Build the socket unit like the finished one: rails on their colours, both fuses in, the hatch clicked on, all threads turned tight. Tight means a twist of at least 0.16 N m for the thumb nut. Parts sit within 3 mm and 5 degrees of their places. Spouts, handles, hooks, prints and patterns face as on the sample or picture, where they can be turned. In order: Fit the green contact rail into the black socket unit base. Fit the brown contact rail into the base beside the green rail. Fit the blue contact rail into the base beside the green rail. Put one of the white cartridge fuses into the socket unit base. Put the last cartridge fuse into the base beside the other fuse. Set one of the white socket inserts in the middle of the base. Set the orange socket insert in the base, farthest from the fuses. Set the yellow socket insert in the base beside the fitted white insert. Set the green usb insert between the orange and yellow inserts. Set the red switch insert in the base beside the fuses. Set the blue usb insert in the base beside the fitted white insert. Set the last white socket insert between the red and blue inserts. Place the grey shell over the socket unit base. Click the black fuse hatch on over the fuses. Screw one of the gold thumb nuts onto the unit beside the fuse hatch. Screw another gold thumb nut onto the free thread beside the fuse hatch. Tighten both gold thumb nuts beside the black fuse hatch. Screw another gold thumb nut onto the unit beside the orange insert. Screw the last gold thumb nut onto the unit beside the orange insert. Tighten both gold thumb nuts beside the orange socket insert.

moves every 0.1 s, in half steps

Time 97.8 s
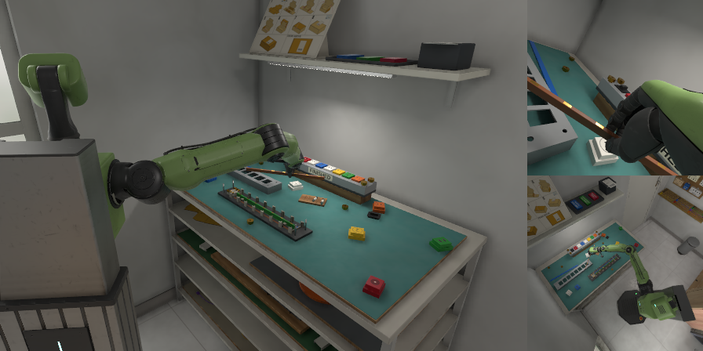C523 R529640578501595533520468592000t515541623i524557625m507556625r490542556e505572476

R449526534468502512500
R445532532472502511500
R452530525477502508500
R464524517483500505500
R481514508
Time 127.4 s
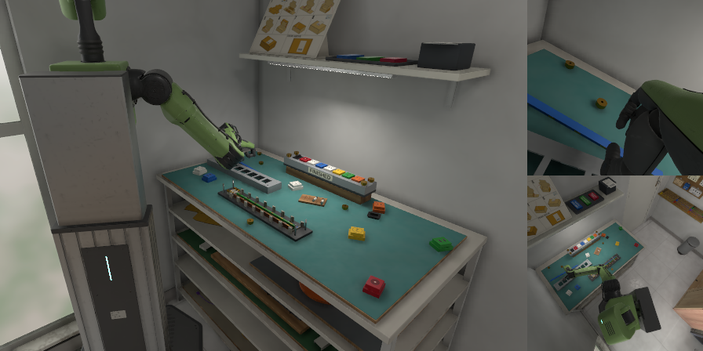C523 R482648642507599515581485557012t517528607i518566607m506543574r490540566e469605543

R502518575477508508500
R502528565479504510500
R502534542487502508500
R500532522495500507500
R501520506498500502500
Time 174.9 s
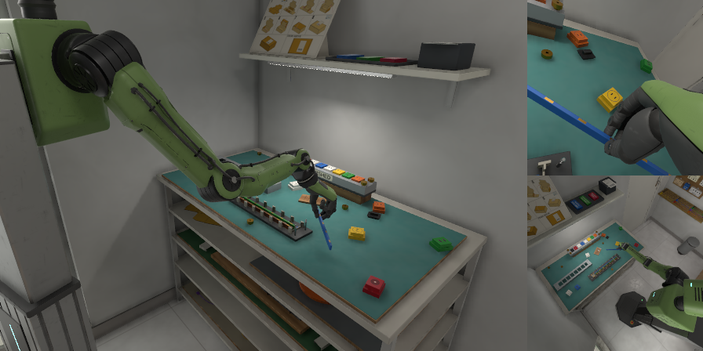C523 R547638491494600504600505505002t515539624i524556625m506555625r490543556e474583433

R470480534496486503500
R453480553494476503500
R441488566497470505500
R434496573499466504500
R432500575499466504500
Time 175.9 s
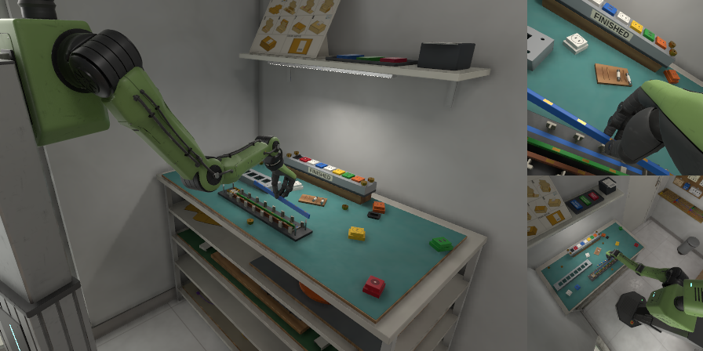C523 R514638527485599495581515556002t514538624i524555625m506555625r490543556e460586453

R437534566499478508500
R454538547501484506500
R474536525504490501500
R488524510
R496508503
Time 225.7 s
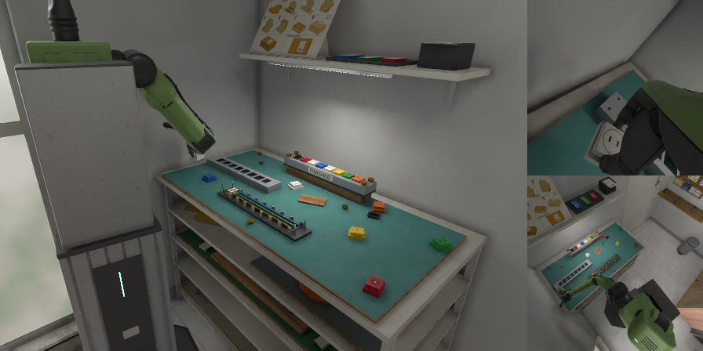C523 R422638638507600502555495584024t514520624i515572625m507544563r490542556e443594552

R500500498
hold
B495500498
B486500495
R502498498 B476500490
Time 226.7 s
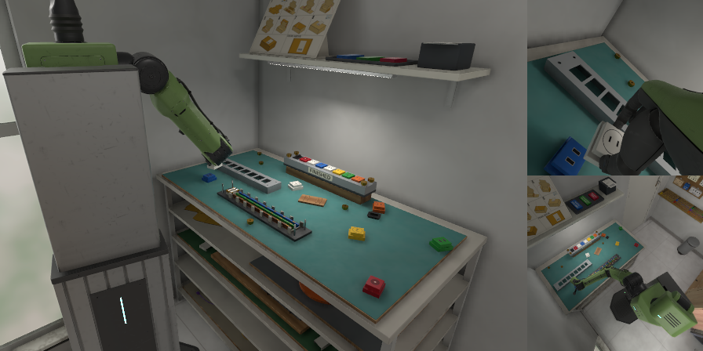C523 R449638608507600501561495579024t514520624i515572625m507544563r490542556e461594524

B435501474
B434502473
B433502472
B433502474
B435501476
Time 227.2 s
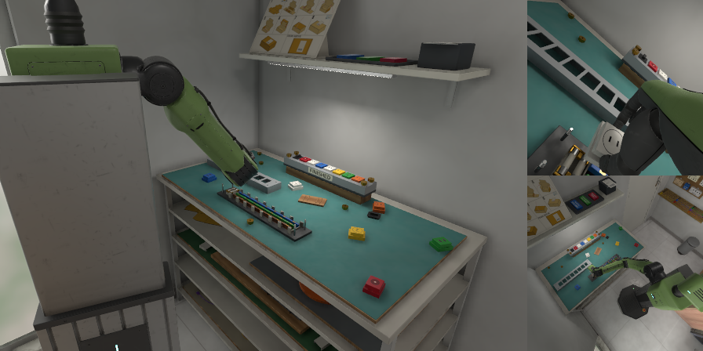C523 R480638567507600500569495572024t514520624i515572625m507544563r490542556e483594483

B439501477
R498500500 B444501477
B450501479
B457501483
B466501487
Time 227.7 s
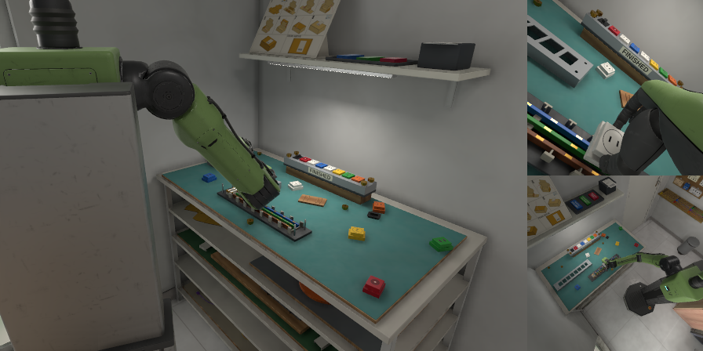C523 R500638534507600500575495566024t514520624i515572625m507544563r490542556e497594448

B474501490
R497502505 B484500495
hold
hold
hold
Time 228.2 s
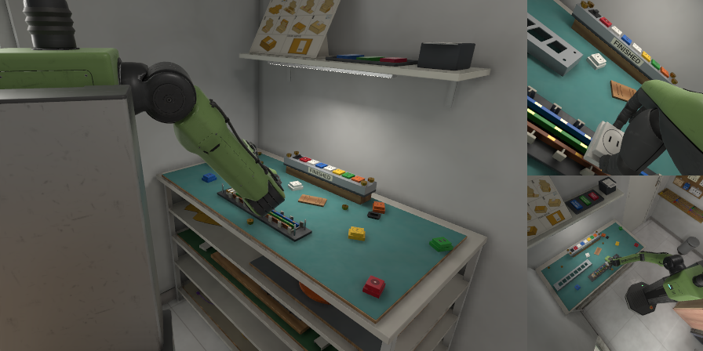C523 R503638529507600500575495566024t514520624i515572625m507544563r490542556e500594440

hold
hold
hold
hold
hold
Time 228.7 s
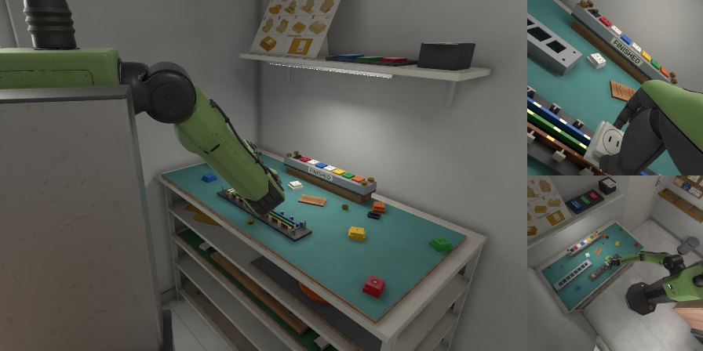C523 R503638528507600500575495565024t514520624i515572625m507544563r490542556e500594440

R496504511498502502500
R492506522499504504500
R490510524497502505500
R491512520496498503500
R494508511
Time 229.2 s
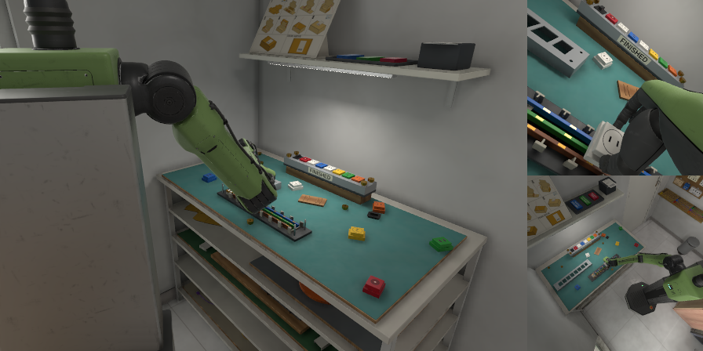C523 R501641533504600497576499565024t514520624i515572625m507544563r490542556e496595444

R499502504
R500500500500500500500
R500500498
hold
R500500500
R500500500
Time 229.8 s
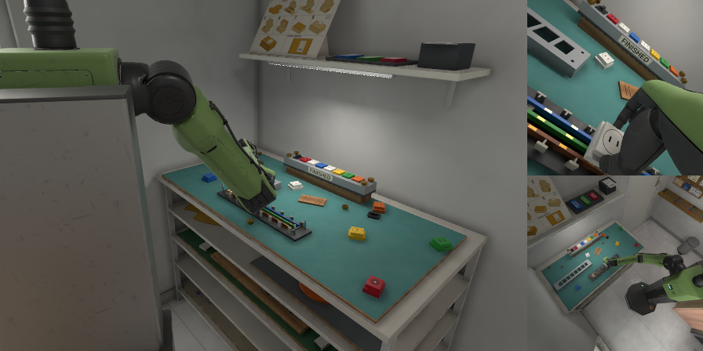C523 R501641533503600497576499565024t514520624i515572625m507544563r490542556e495595445

R500502498500502502500
R499506496
R500510498
R500510500500500502500
R500510500
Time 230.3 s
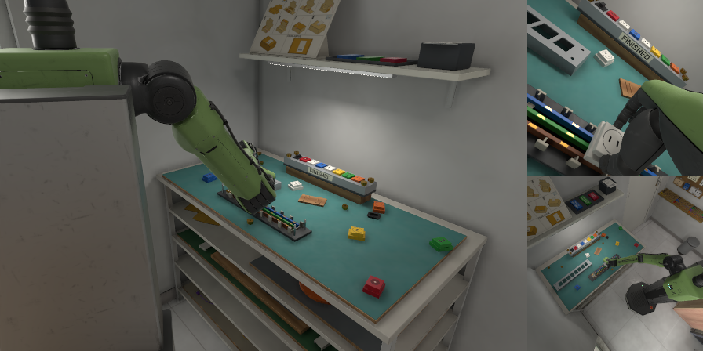C523 R501643533502600497577500564024t514520624i515572625m507544563r490542556e495595445

R500512498
R500512498
R500510500500500502500
R500510502
R500510500
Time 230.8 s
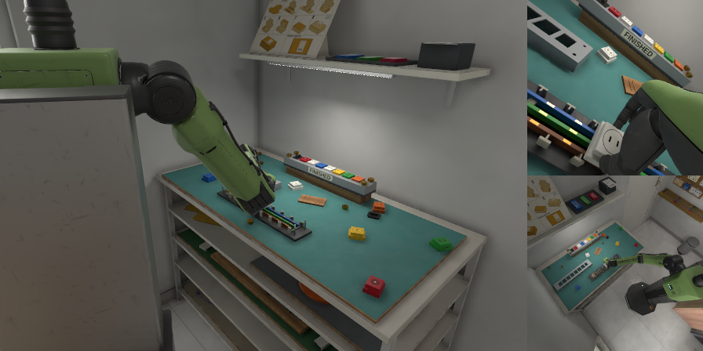C523 R501645533501600497577501564024t514520624i515572625m507544563r490542556e494596444

R500512500
R500512500500500502500
R500510500
R500508498
hold
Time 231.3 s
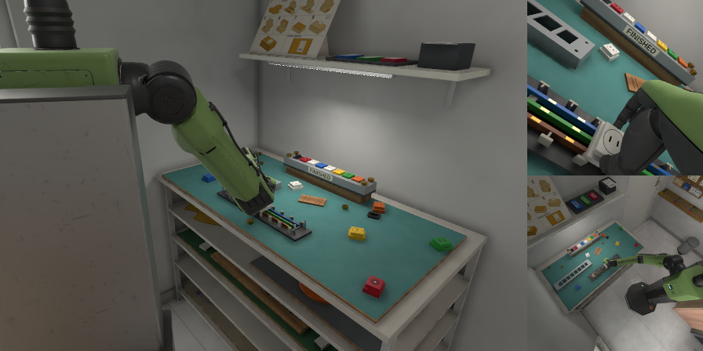C523 R501648533500600498576501564023t514520624i515572625m507544563r490542556e494596444

hold
Rt501512498i502487498
Rt499500500i500499500
Rt500498500i500501500
Rt500497500i500502500
Rt500497500i500503500
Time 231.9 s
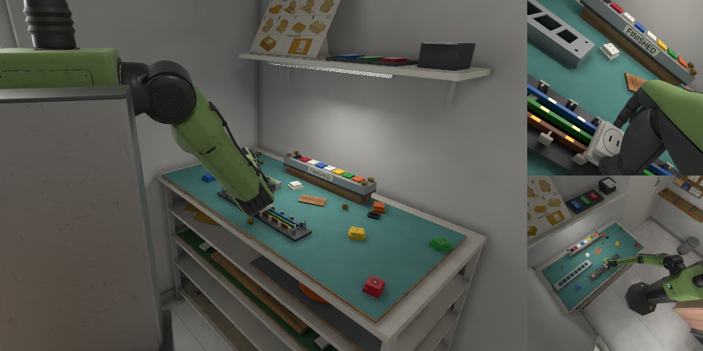C523 R501649533500600498577501564027t514518624i515575625m507544563r490542556e494596444

Rt500493500i500508500m500499503r500499502
Ri500509500m500500506r500499505
Rt501496500i501506500m500500506r500498507
Ri501501500m500500506r500498506
Ri500499500m500500505r500499505
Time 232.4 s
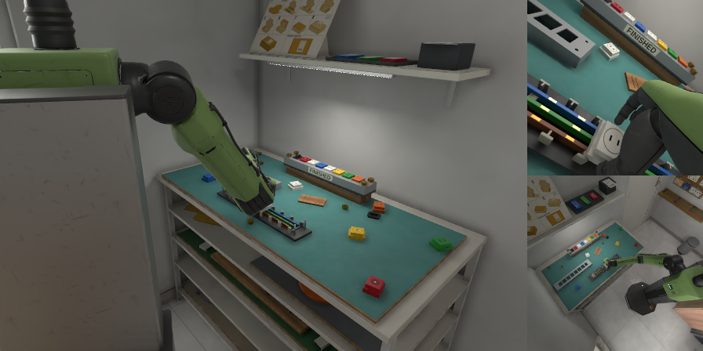C523 R501649533500600498576501564037t515511624i515583625m507544570r490540563e494596444

Rm500500504
hold
hold
R498484500500500498500t500499500i500501500r500500501
R498470500500502498500
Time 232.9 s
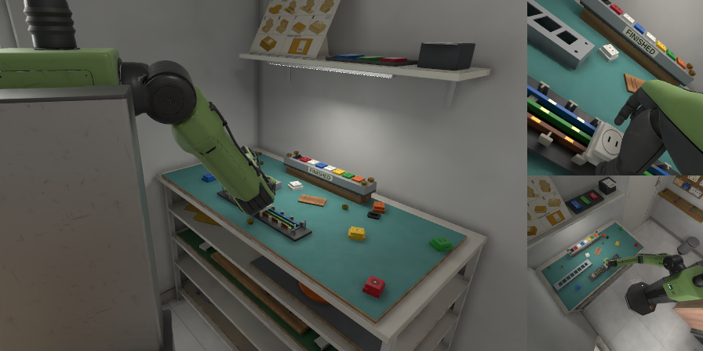C523 R501646533501600497577501564038t515511624i515583625m507544574r490540566e494596444

R500464500499502496500
R500470500
R500482500
hold
R500498500500500500500
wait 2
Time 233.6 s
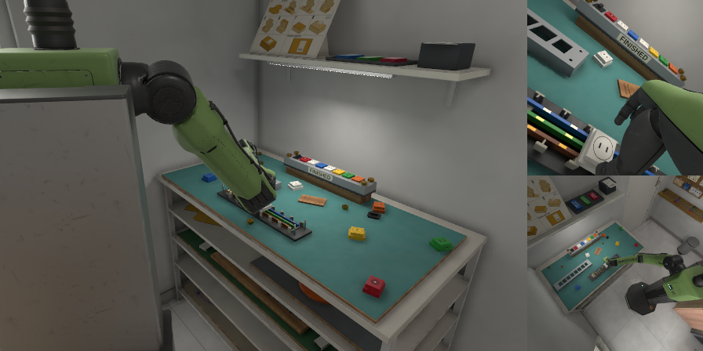C523 R501641533503600497577500564038t515510624i515583625m507544574r490540566e495595445

B498500502
B494500506
R500500498 B490500511
B486500516
B482500520
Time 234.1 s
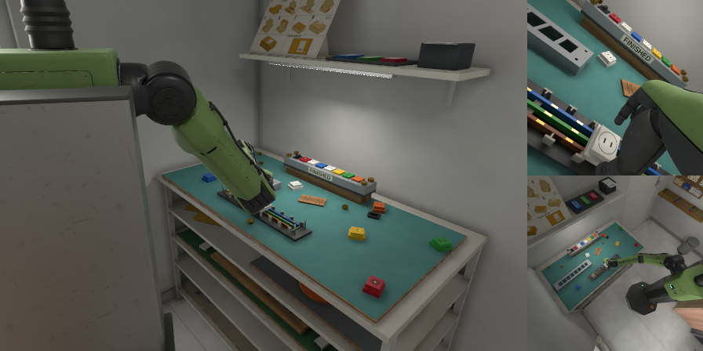C523 R498641532503600497575500566038t515510624i515583625m507544574r490540566e494595443

R498500500 B478500524
B474499528
B470499532
B467499535
R500498498 B463499539
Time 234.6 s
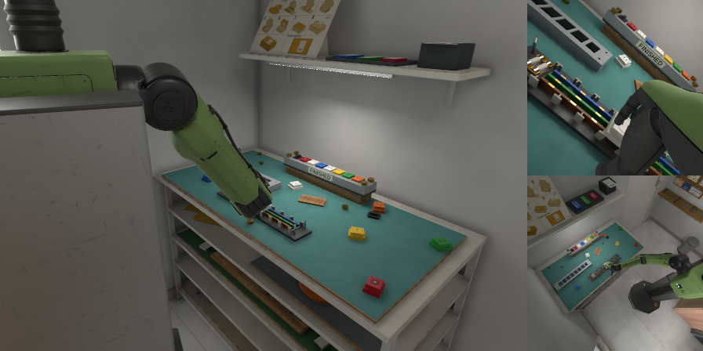C523 R485641526503600498567500574038t515510624i515583625m507544574r490540566e492595437

B459498544
B456498548
B453498550
B450497553
B447497557
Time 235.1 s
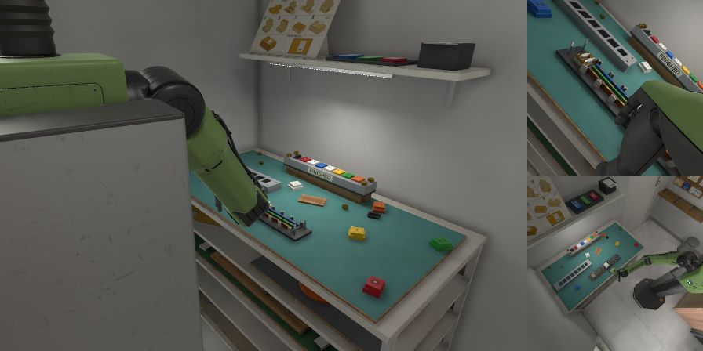C523 R467641513503600498552500585038t515510624i515583625m507544574r490540566e490595427

B444497560
B441496562
R500498498 B439496566
B437496567
R500500500 B435496569
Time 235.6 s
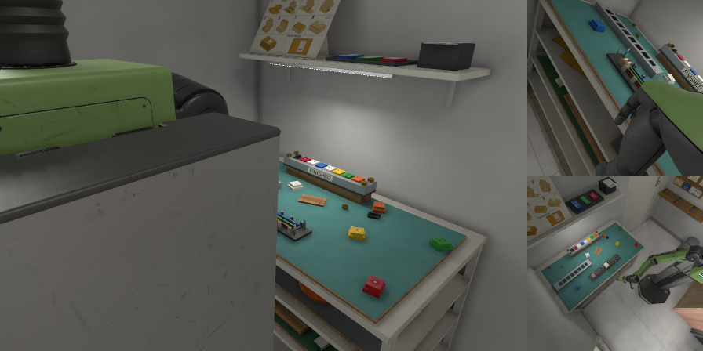C523 R446641490504600499530500595038t515510624i515583625m507544574r490540566e490595413

B433495572
B431495575
B429495575
B428494576
B427494578
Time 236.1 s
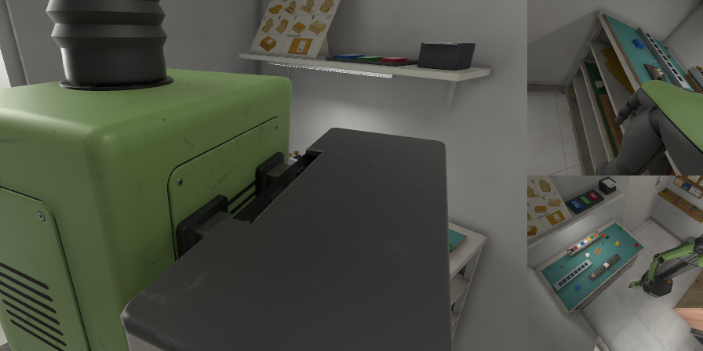C523 R430641459504600500501500600038t515510624i515583625m507544574r490540566e494595398

B426494578
B426494578
B426494579
B425494579
B425494579
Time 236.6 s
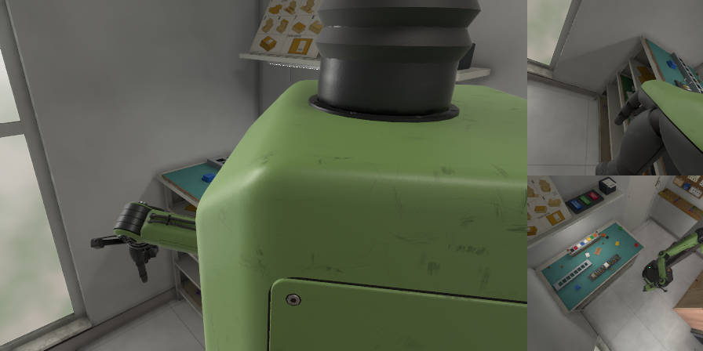C523 R424641422504600501471500596038t515510624i515583625m507544574r490540566e504595383

B426493580
B427493578
B427494576
B428494573
B429494573
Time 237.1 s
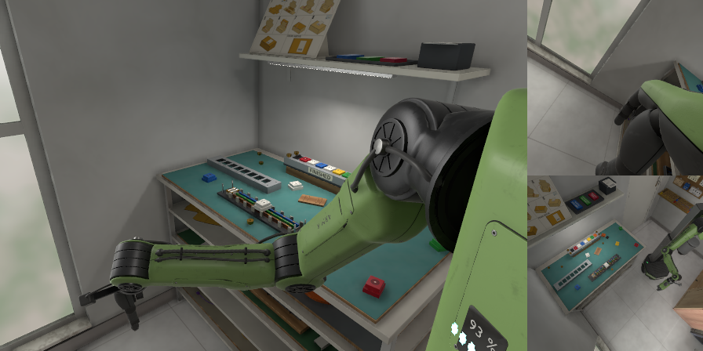C523 R429641385503600502443500582038t515510624i515583625m507544574r490540566e517595372

B430495571
B432495569
B434495568
B436495565
B437496562
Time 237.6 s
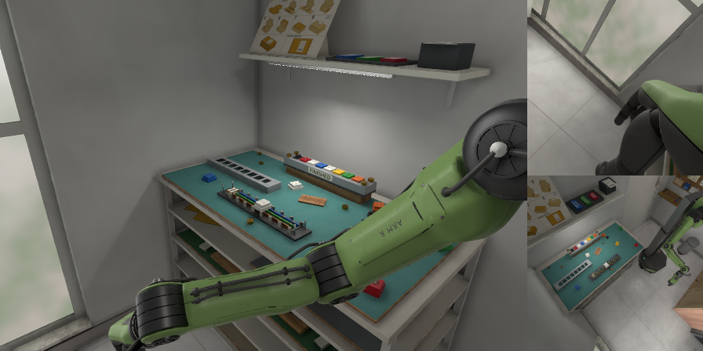C523 R444641354502600503422500562038t515510624i515583625m507544574r490540566e531595366

B440496559
B443497557
B446497554
B449497551
B452498548
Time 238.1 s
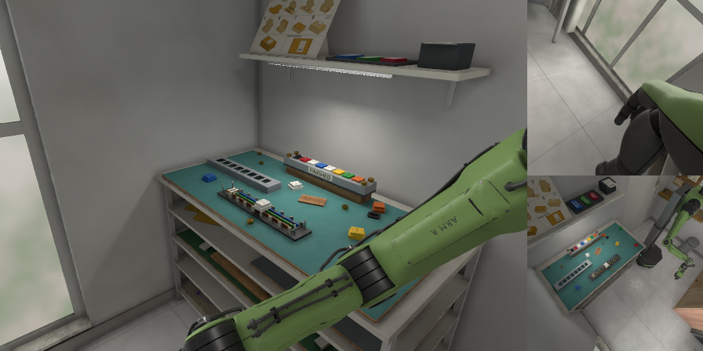C523 R461641334501600503410500544038t515510624i515583625m507544574r490540566e545595364

B455498543
B458498541
R500502500 B461499538
B464499533
B468499531
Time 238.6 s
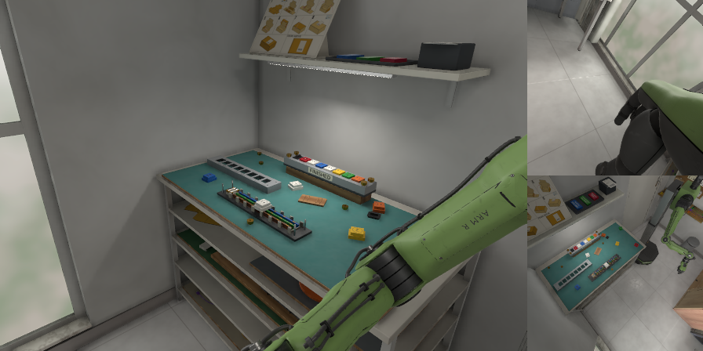C523 R479641320501600504404500527038t515510624i515583625m507544574r490540566e554595366

B473499527
B476500522
R498502498 B480500518
R498500502 B484500515
B488500513
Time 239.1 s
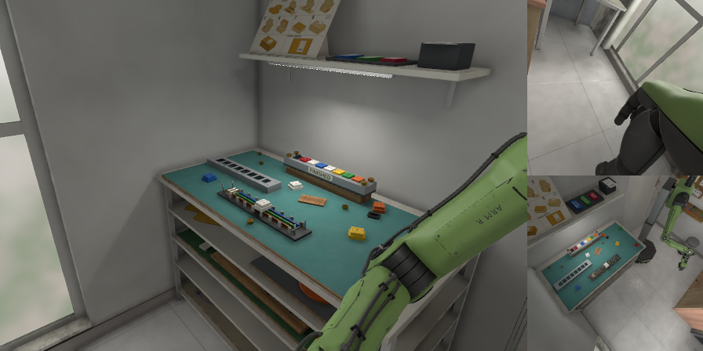C523 R488641315500600504402500518038t515510624i515583625m507544574r490540566e560595368

B491500509
B495500506
B499500502
B501500497
B501500490
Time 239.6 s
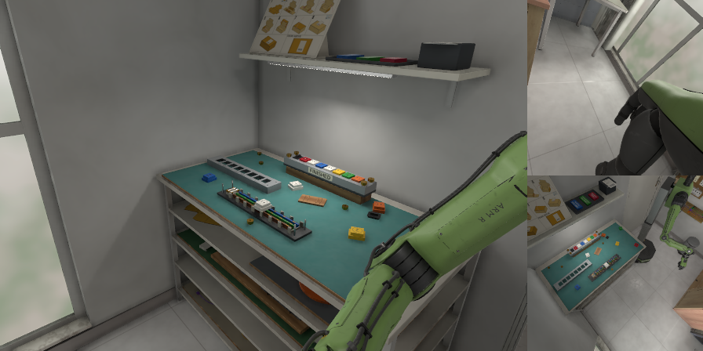C523 R490641316500600504401500517038t515510624i515583625m507544574r490540566e561595369

B500500482
B500500475
B500500468
R500500502 B500500462
B500500457
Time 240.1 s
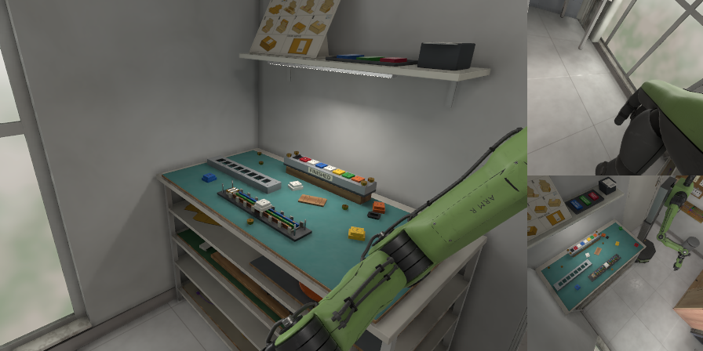C523 R487641333501600504404500527038t515510624i515583625m507544574r490540566e563595378

B500500451
B499500446
R500500502 B499500441
B500500436
B500500432
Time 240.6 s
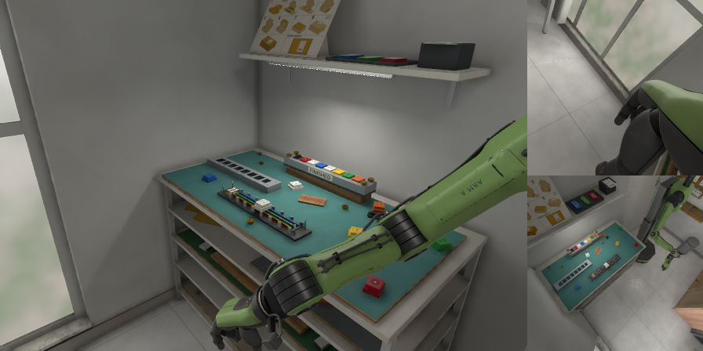C523 R488641369501600504412500547038t515510624i515583625m507544574r490540566e572595398

B500500429
B500500426
B500500423
B499500420
B499500418
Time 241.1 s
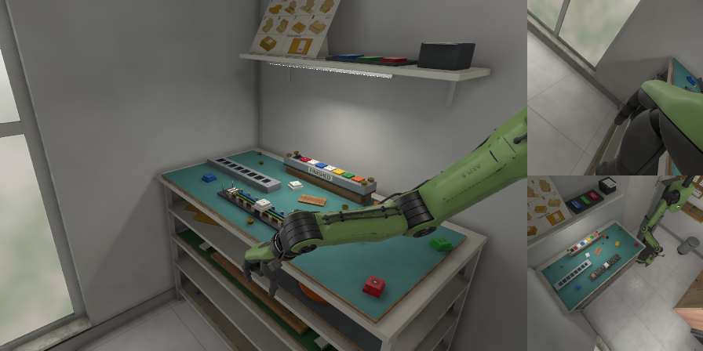C523 R501642416502600503429500570038t515510624i515583625m507544574r490540566e589595419

R502498502 B500500417
B500500416
B500500415
B499500415
B499500416
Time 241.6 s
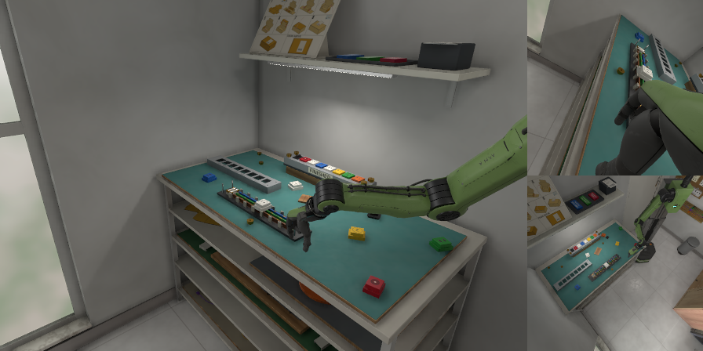C523 R530641462503600502454499589038t515510624i515583625m507544574r490540566e615595437

B500500418
B500500419
B500500421
B500500424
B500500427
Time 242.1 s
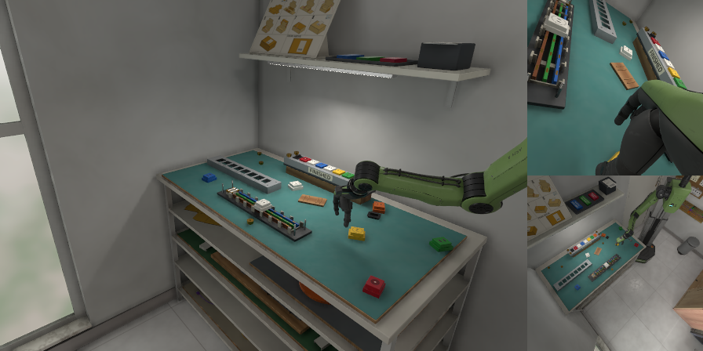C523 R570641494504600501483499599038t515510624i515583625m507544574r490540566e644595445

B499500431
B499500435
B500500439
B500500444
R498500500 B500500449
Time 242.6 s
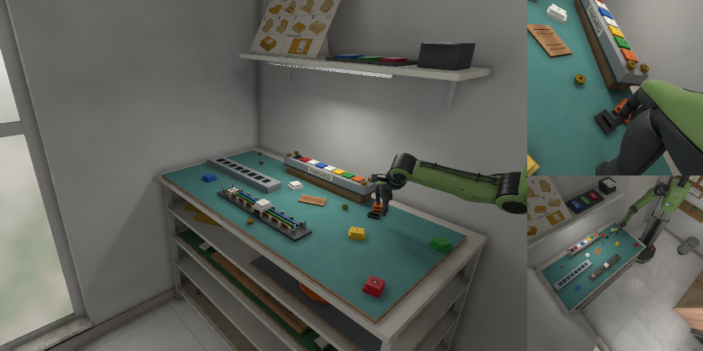C523 R608641511504600500508499600038t515510624i515583625m507544574r490540566e668595445

B500500455
B500500460
B500500467
B500500473
R498498498 B500500479
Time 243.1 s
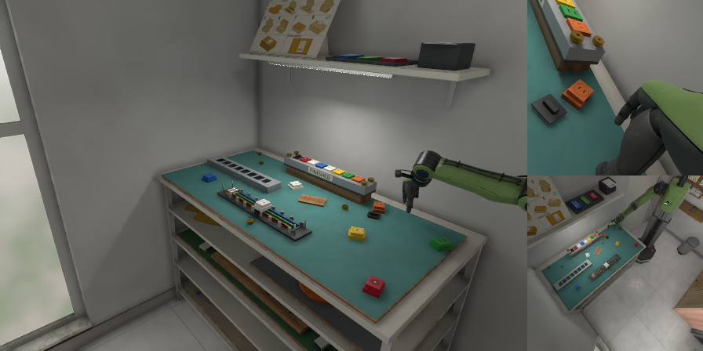C523 R632641516504600500522500598038t515510624i515583625m507544574r490540566e681595443

B499500485
B499500491
R500500500
hold
hold
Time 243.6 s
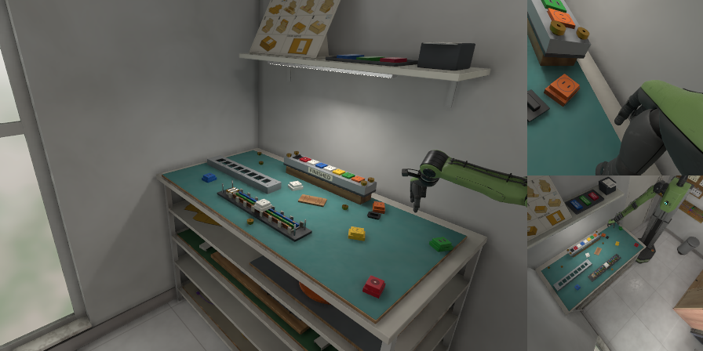C523 R637641516504600499525500597038t515510624i515583625m507544574r490540566e684595442

hold
hold
R493500518503502504500
R486502537504506509500
R478508555504508513500
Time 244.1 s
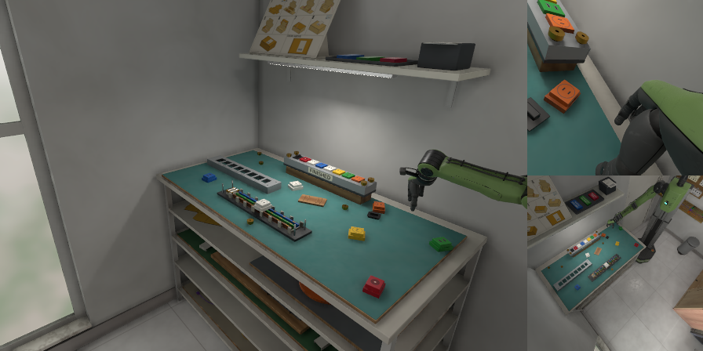C523 R635642520500600501527499596038t515510624i515583625m507544574r490540566e682594443

R473516566505508515500
R477520563505510517500
R483520554508510519500
R488520537507508517500
R494518521504506513500
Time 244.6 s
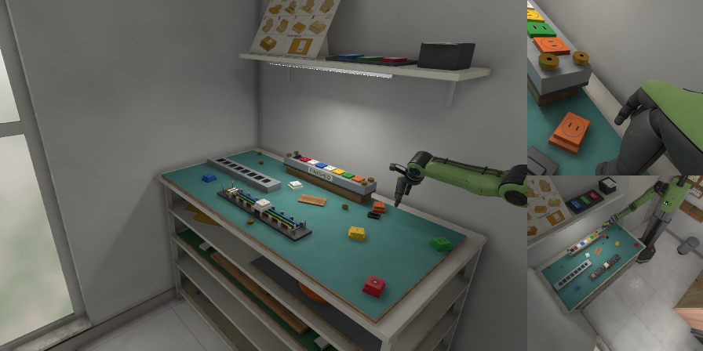C523 R629647536485599506535500594038t515510624i515583625m507544574r490540566e671591449

R498510511503504508500
hold
hold
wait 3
R502500500
hold
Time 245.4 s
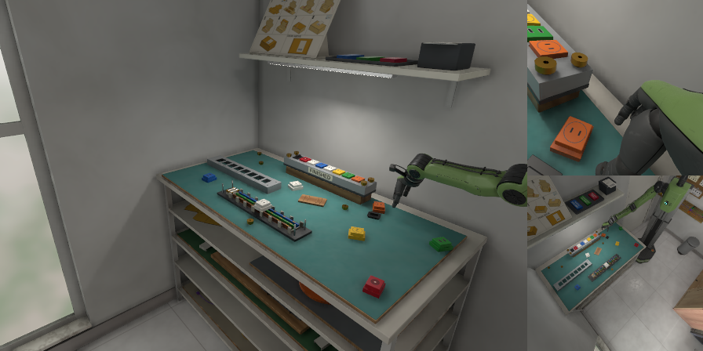C523 R629648537482598508537500593038t515510624i515583625m507544574r490540566e670591449

hold
hold
R489486506497496496500
R476470513497492494500
R459460518497490496500
R451460521498490500500
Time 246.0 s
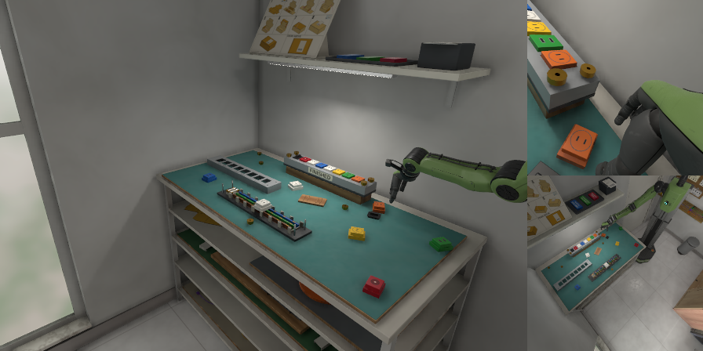C523 R624643539484599505532500595038t515510624i515583625m507544574r490540566e666588451

R457468520501494504500
R470480516503498508500
R485492507
hold
R498498500
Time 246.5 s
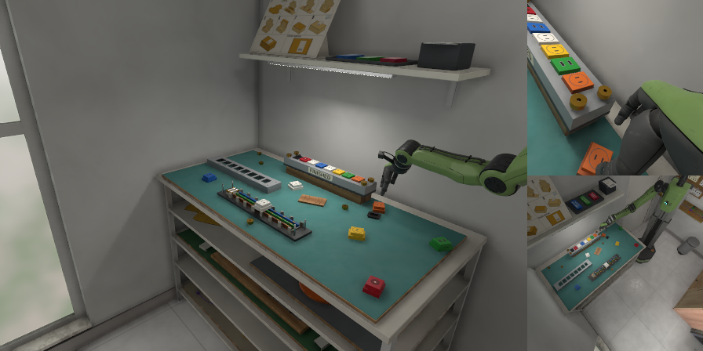C523 R617638543481598506529500596038t515510624i515583625m507544574r490540566e660586454

hold
R500502500
R500512500e502512500
R500526500e502528500
R500538500e502540500
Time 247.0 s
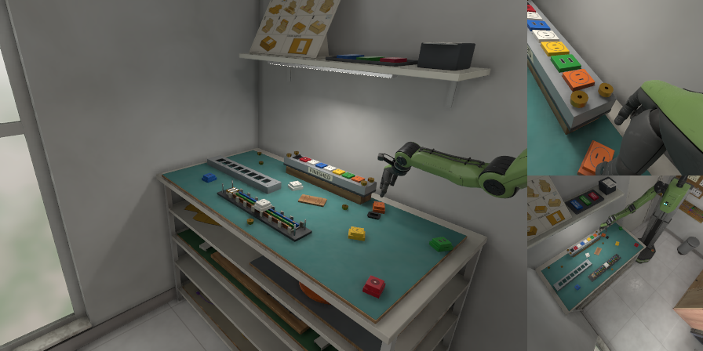C523 R617641543481598506529500596038t515510624i515583625m507544574r490540566e660588454

R500540500e502542500
R500532500e500534500
R500518500e500518500
hold
hold
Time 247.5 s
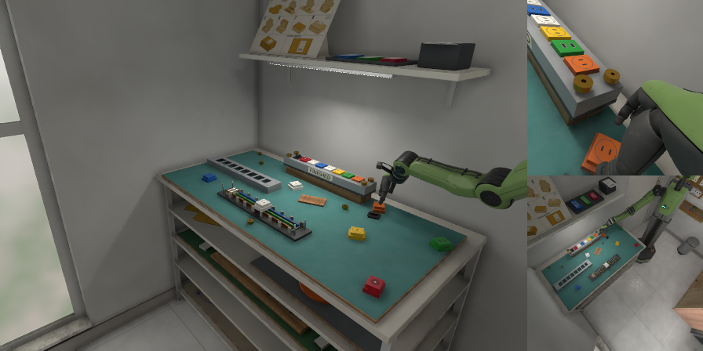C523 R617648543481598506529500596038t515510624i515583625m507544574r490540566e660595454

hold
hold
R500516498501500504500
R499530496501500506500
R499534496501500506500
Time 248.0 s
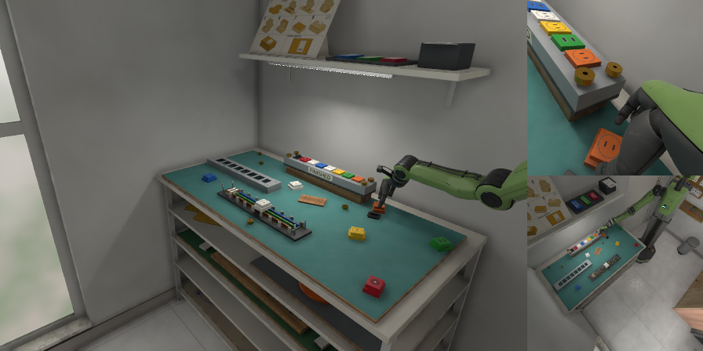C523 R617652542478597507530500596038t515510624i515583625m507544574r490540566e660596453

R500530498
R500518500500500502500
R500506500
hold
hold
Rt500504500i500496500
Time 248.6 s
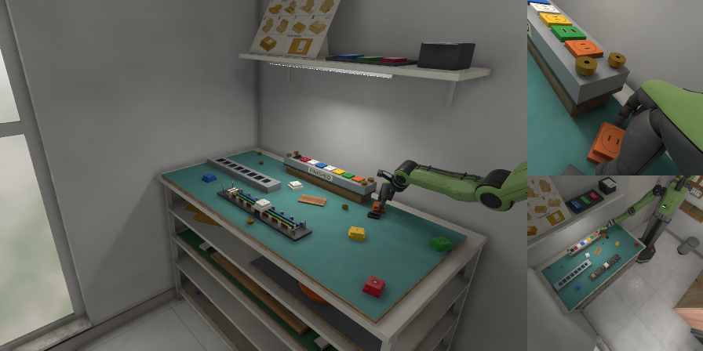C523 R617656542477597507530500596038t515510624i515583625m507544574r490540566e659596453

Rt500505500i500495500
Ri500495500
Rt500504500i500495500
Rt500504500i500495500
Ri500495500
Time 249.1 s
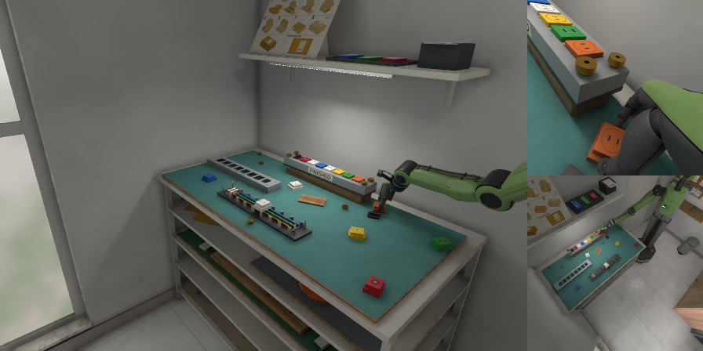C523 R617656542477597507530500596029t515516624i515576625m507544574r490540566e659596453

Rt500504500i500495500
Rt500504500i500495500
R500500500
Rt501512498i502487497m500500498r500501498
Rt502521495i503478494m500500497r500500497
Rt502524494i503476493m500500497r500500497
Rt501525494i503475493m500500497r500500497
